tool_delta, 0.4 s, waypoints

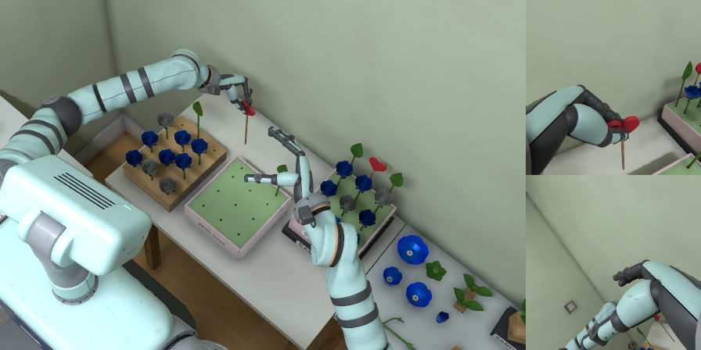R 98 946 561, -90 11 42, 41 -12 90, 81, tips 13 -10 103, 18 89 104, 3 90 105. L 94 1266 884, 48 79 -39, -64 1 -77, 4, tips 12 -29 105, 18 -44 106, 3 -47 105. Base. Camera 1537, 9 87 48, 99 -10 0

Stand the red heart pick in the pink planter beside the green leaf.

R500500499 L564525548500500500496t501496499i500499500m500500500 B500500500
